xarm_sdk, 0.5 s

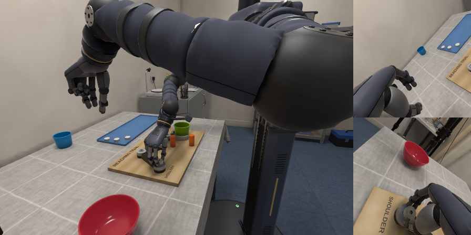R 383 77 799, 0 0 -100, 59 80 0, 23, tips 15 27 125, 24 65 126, 6 66 126, -10 40 66, -21 39 59. L 520 241 1075, 10 -9 -99, -76 64 -14, 35, tips 15 -21 125, 24 -72 126, 6 -72 126, -10 -40 66, -21 -39 60. Base. Camera 320 685 1185, -2 -95 -32, -100 2 -2
right.set_servo_cartesian([382.6, 76.8, 799.1, -179.8, 0.0, 143.6])
right.set_gripper_position(207)
right.move_thumb(14.6, 26.7, 124.8)
right.move_index(23.7, 64.5, 125.7)
right.move_middle(6.5, 65.6, 125.9)
right.move_ring(-9.8, 40.0, 65.7)
right.move_little(-21.4, 38.7, 59.3)
left.set_servo_cartesian([520.3, 241.0, 1074.7, -172.1, -0.1, -129.9])
left.set_gripper_position(314)
left.move_thumb(15.5, -21.4, 124.6)
left.move_index(23.5, -72.0, 125.7)
left.move_middle(6.4, -71.8, 125.5)
left.move_ring(-10.2, -40.1, 65.7)
left.move_little(-21.1, -38.8, 59.5)
base.move(0.0, 0.0, 0.0)

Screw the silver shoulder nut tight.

right.set_servo_cartesian([382.6, 77.0, 798.9, -180.2, -0.1, 124.5])
right.set_gripper_position(44)
right.move_thumb(20.3, 62.4, 111.2)
right.move_index(21.9, 49.1, 120.2)
right.move_middle(5.1, 48.0, 117.9)
right.move_ring(-9.7, 39.9, 60.5)
right.move_little(-19.9, 39.8, 54.1)
left.set_servo_cartesian([520.1, 240.8, 1074.8, -172.1, -0.1, -129.9])
left.move_thumb(15.5, -20.7, 124.6)
left.move_index(23.6, -72.4, 125.7)
left.move_ring(-10.3, -41.0, 65.2)
left.move_little(-20.7, -38.8, 59.5)
